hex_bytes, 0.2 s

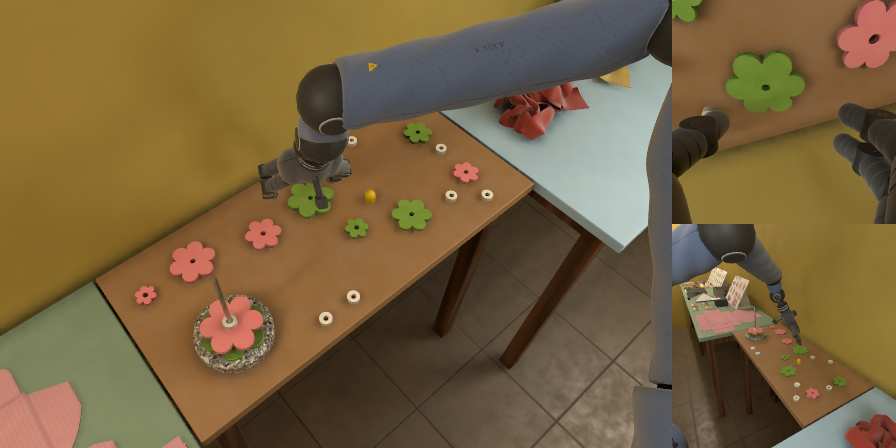R -67 804 672, -17 89 42, -97 -7 -24, 95, tips 0 -60 177, 15 58 178, -15 58 178. Base. Camera 893, 0 82 58, 100 0 0

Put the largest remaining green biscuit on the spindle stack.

7E974A9A28327EF83F5FF800800800800800800800800800800800800
